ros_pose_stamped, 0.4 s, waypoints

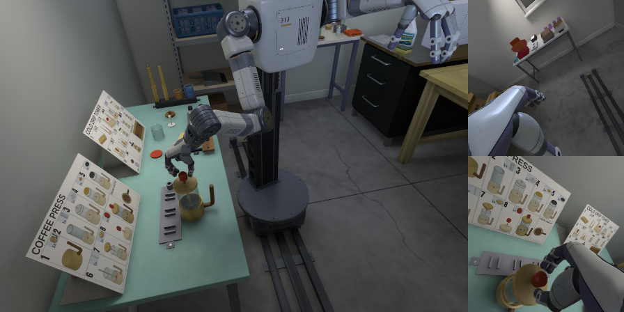R 337 -561 199, 0 0 -100, -66 -75 0, 35, tips 15 21 124, 24 72 125, 6 71 125, -10 41 62, -22 40 55. L 610 -13 545, 0 0 -100, -100 0 0, 96, tips 15 12 123, 21 -106 124, 4 -106 125, -13 -107 122, -28 -104 102. Base. Camera 1015 -647 776, -72 29 -63, 43 90 -8
right_pose: {position: {x: 0.3374, y: -0.5607, z: 0.1992}, orientation: {x: -0.935, y: 0.354, z: 0.001, w: 0.001}}
right_gripper: {position: 0.0351}
right_thumb: {thumb_x: 0.0148, thumb_y: 0.0214, thumb_z: 0.1242}
right_index: {index_x: 0.0235, index_y: 0.0718, index_z: 0.1254}
right_middle: {middle_x: 0.0059, middle_y: 0.0713, middle_z: 0.1253}
right_ring: {ring_x: -0.0098, ring_y: 0.0407, ring_z: 0.0621}
right_little: {little_x: -0.0219, little_y: 0.0399, little_z: 0.0554}
left_pose: {position: {x: 0.6096, y: -0.0127, z: 0.5446}, orientation: {x: 0.707, y: -0.707, z: 0.000, w: 0.000}}
left_gripper: {position: 0.0960}
left_thumb: {thumb_x: 0.0151, thumb_y: 0.0120, thumb_z: 0.1231}
left_index: {index_x: 0.0211, index_y: -0.1057, index_z: 0.1242}
left_middle: {middle_x: 0.0040, middle_y: -0.1062, middle_z: 0.1253}
left_ring: {ring_x: -0.0125, ring_y: -0.1069, ring_z: 0.1216}
left_little: {little_x: -0.0281, little_y: -0.1044, little_z: 0.1022}
base: {forward: 0.0000, left: 0.0000, turn_left: 0.000}

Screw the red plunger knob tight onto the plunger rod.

right_pose: {position: {x: 0.3383, y: -0.5612, z: 0.1994}, orientation: {x: -0.996, y: -0.093, z: 0.000, w: 0.002}}
right_gripper: {position: 0.0340}
right_thumb: {thumb_x: 0.0150, thumb_y: 0.0216, thumb_z: 0.1242}
right_index: {index_x: 0.0235, index_y: 0.0708, index_z: 0.1253}
right_middle: {middle_x: 0.0066, middle_y: 0.0717, middle_z: 0.1248}
right_ring: {ring_x: -0.0098, ring_y: 0.0410, ring_z: 0.0658}
right_little: {little_x: -0.0209, little_y: 0.0389, little_z: 0.0594}
left_pose: {position: {x: 0.6101, y: -0.0126, z: 0.5442}, orientation: {x: 0.707, y: -0.707, z: 0.000, w: 0.000}}
base: {forward: -0.0001, left: 0.0000, turn_left: 0.000}
